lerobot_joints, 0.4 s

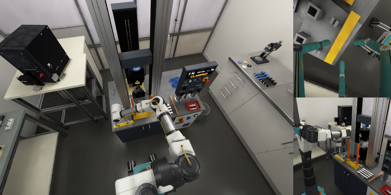R joints 82 4 -115 84 84 -64 -97, 537 103 98, -1 0 -100, -100 -1 1, 71, tips 0 -42 200, 36 21 200, -37 21 199. Torso joints 434. Base. Head -15 57. Camera 51 -21 1246, 52 -14 -84, -26 -97 0
{"j1.pos": 81.8, "j2.pos": 3.9, "j3.pos": -115.3, "j4.pos": 83.8, "j5.pos": 83.7, "j6.pos": -63.7, "j7.pos": -97.5, "grip.pos": 41, "thumb_x.pos": 0.0, "thumb_y.pos": -42.1, "thumb_z.pos": 199.6, "index_x.pos": 36.5, "index_y.pos": 21.3, "index_z.pos": 199.6, "middle_x.pos": -36.6, "middle_y.pos": 20.9, "middle_z.pos": 199.2, "t1.pos": 434.1, "forward.pos": 0.0, "left.pos": 0.0, "turn_left.pos": 0.0, "pan.pos": -15.0, "tilt.pos": 56.9}

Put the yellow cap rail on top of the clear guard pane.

{"j1.pos": 81.1, "j2.pos": 3.6, "j3.pos": -115.6, "j4.pos": 83.0, "j5.pos": 83.0, "j6.pos": -63.2, "j7.pos": -97.5, "grip.pos": 41, "thumb_x.pos": 0.0, "thumb_y.pos": -42.3, "thumb_z.pos": 199.6, "index_x.pos": 36.8, "index_y.pos": 21.1, "index_z.pos": 199.6, "middle_x.pos": -36.9, "middle_y.pos": 21.0, "middle_z.pos": 199.3, "t1.pos": 434.1, "forward.pos": 0.0, "left.pos": 0.0, "turn_left.pos": 0.0, "pan.pos": -15.1, "tilt.pos": 56.8}
